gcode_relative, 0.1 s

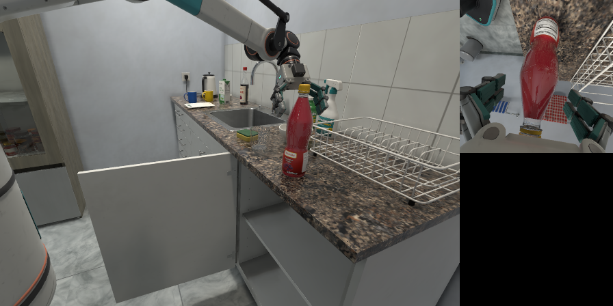R 629 -539 1118, -57 -37 -74, 53 -85 1, 120. Camera -54 -575 1259, 86 34 -39, 37 -93 0

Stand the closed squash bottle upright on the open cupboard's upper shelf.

G91 G1 X0.4 Y-1.3 Z-7.4 A-2.2 B2.4 C2.5 S119.7
